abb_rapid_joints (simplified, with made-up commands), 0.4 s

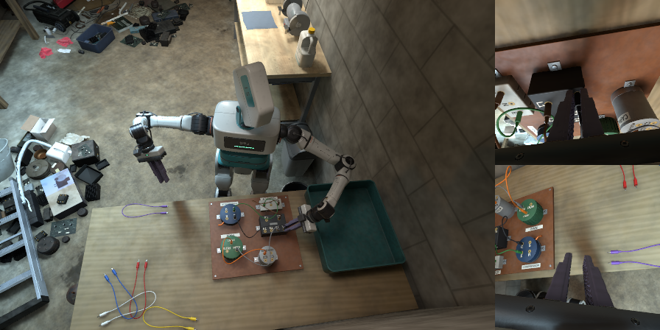R joints 148 103 -107 124 -69 95 -145, 355 -364 269, 45 36 -82, 1 -91 -40, 20. L joints 59 70 -57 101 -75 74 128, 465 266 87, 12 -53 -84, 98 21 1, 11. Torso joints 370. Base. Camera 913 25 1411, -52 0 -86, -9 99 6
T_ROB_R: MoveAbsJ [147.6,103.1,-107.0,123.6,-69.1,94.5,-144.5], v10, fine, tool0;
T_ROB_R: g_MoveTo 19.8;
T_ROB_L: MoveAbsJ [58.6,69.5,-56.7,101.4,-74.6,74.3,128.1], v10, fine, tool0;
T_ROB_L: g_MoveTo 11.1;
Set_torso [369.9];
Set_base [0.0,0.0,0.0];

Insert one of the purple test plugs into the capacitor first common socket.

T_ROB_R: MoveAbsJ [147.6,103.2,-107.0,123.7,-69.2,94.5,-144.5], v10, fine, tool0;
T_ROB_L: MoveAbsJ [58.6,70.1,-56.2,101.5,-74.2,73.9,127.5], v20, fine, tool0;
T_ROB_L: g_MoveTo 26.1;
